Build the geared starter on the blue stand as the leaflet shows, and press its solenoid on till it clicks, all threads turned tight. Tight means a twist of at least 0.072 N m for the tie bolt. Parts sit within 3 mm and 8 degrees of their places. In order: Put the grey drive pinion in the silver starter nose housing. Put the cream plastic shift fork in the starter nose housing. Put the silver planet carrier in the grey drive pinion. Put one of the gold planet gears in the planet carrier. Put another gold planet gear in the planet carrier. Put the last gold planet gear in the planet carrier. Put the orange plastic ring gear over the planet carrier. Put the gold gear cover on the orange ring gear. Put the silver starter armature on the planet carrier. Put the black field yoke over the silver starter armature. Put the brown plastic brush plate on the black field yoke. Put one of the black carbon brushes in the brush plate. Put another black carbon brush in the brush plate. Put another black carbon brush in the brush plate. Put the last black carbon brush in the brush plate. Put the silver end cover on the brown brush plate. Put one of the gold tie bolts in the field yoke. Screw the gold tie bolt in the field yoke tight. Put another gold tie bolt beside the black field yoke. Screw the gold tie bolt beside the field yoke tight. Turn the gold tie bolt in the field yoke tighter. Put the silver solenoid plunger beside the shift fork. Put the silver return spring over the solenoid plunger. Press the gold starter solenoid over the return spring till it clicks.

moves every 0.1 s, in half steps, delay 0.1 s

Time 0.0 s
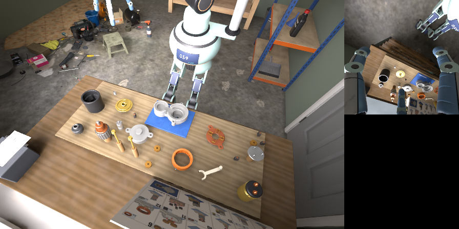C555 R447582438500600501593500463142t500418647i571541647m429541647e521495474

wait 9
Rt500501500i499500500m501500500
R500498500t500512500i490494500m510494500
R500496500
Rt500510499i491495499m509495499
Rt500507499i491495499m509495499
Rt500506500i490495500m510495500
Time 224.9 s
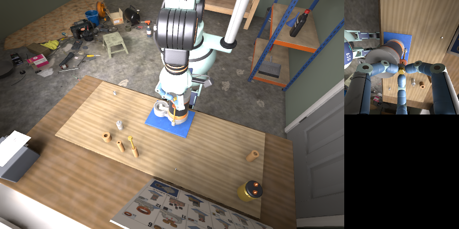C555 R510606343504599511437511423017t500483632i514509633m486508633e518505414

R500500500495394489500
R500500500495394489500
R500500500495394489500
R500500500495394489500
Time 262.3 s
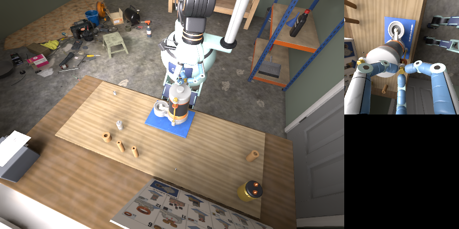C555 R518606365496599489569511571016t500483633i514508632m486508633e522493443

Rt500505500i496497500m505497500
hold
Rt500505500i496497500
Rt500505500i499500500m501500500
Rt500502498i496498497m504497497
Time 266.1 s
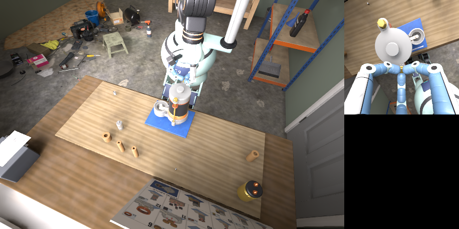C555 R519605366496599489472510595006t500489633i510505632m490505632e522493444

hold
R500500500500500500500
hold
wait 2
Rt500506496i491496494m509496495
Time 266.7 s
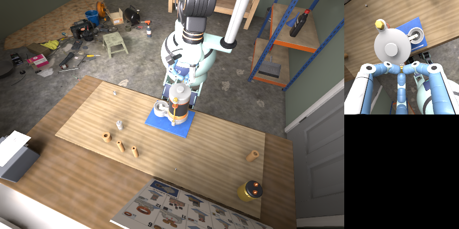C555 R519605366495599489474510596006t500489633i510505632m491505632e522493444

R497502499t500503498i496498498m504498498
R497504499t500499500i501500500m499500500
Rt500497500i503501500m498501500
Rt500495500i504502500m496502500
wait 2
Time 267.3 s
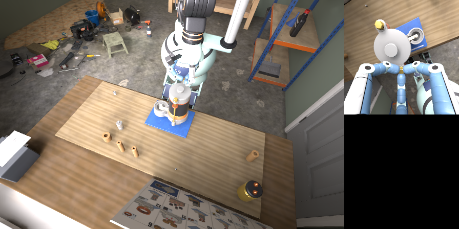C555 R518606366495599489474510596011t500486633i512506632m488506632e522493443

Rm499501500
R500500500500496500500
R500500500502464504500
R500500500504422509500i500501500
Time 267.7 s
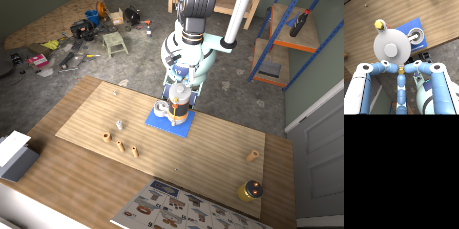C555 R518606366495599489472510596016t500484632i514507632m486508632e522493443

R500500500505400511500
R500500500505394511500
R500500500503394514500
R500500500503394514500
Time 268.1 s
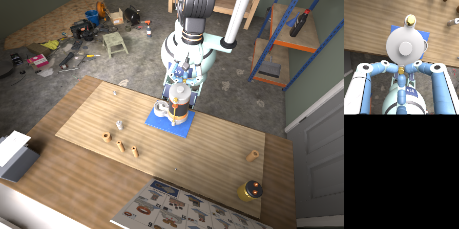C555 R518606366496599489418503557016t500483632i514508632m486508632e522493443

R501500502505394513500
R500500500505394511500
R500500500505394511500
R500500500505396513500
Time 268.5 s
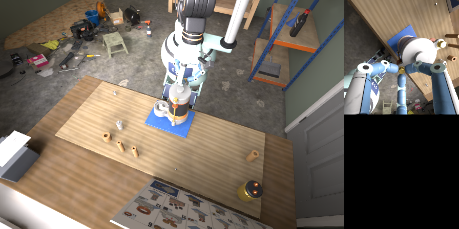C555 R518606366496599489402493481016t500483632i514508632m486508632e522493443

R500500500505394513500
R500500500505392513500
R500500500505394511500
R500500500505394511500
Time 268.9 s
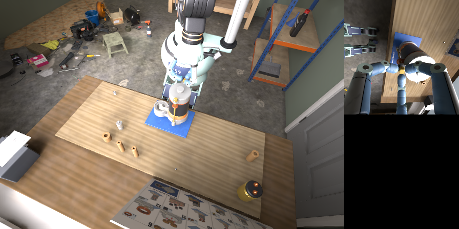C555 R518606366495599489446488416016t500483632i514508632m486508632e522493443

R500500500503394514500
R500500500503394514500
R500500500505394513500
R500500500505394513500
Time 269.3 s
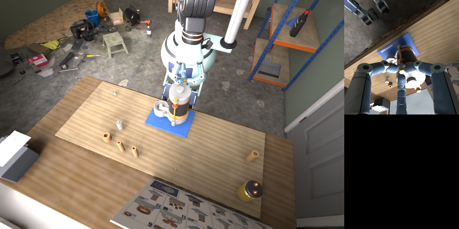C555 R518606366495599488524490403016t500483632i514508632m486508632e522493444

R500500500505394513500
R500500500505394513500
R500500500505394511500
R500500500503394512500
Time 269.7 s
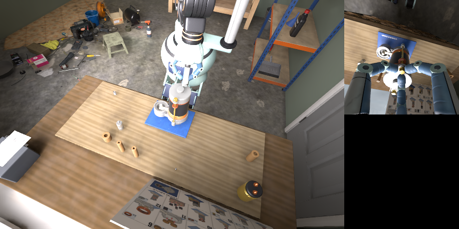C555 R518606366495599489586498449016t500483632i514508632m486508632e522493443

R500500500503394514500
R500500500505394513500
R500500500505394513500
R500500500503398512500
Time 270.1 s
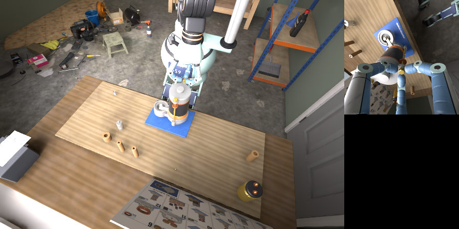C555 R518606366496599489596507527016t500483632i514508632m486508632e522493443

R500500500501430508500
R500500500502472504500
hold
hold
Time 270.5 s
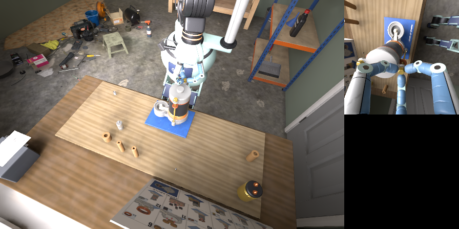C555 R518606366496599488570511571016t500483632i514508632m486508632e522493443

R500500500501488502500t500504500i498499500m503499500
R500500500501476502500t500505500i496498500m504498500
R500500500502472504500t500505500
R500500500502480504500t500504500i496498500m502499500
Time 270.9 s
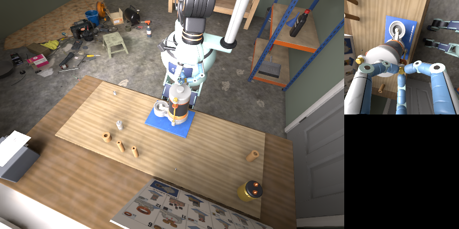C555 R518606366496599489562511577012t500486633i513507632m488507632e522493443

R501500502498524496500t500499500i496498501m499500500
R501500502496574491500t500501499i498499499m503498498
R500502500495600489500t500505496i495497495m507496495
R502502499495602489500t500508494i492495492m511494492
